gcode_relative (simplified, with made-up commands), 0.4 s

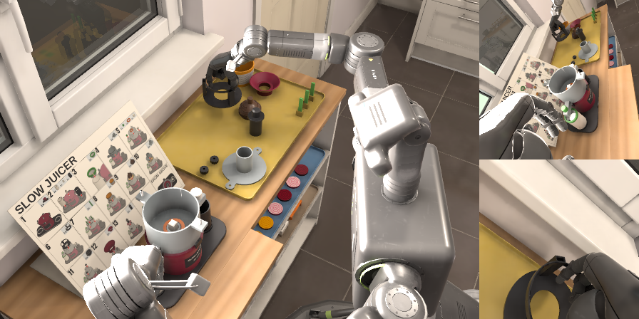R 475 -575 921, 0 0 -100, 92 -39 1, 38, tips 13 12 125, 19 86 127, 7 43 74, -10 40 66, -22 39 60. L 460 259 1153, 0 -1 -100, -20 98 -1, 32, tips 15 -23 124, 24 -70 125, 6 -70 125, -10 -40 66, -22 -39 59. Base. Camera 261 667 1957, 8 -67 -74, -99 -13 0

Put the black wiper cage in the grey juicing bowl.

T1 G91 G1 X-9.0 Y74.3 Z57.4 A0.0 B0.0 C0.0 S56.8
T2 G91 G1 X0.0 Y0.0 Z0.0 A0.0 B0.0 C0.0 S32.0
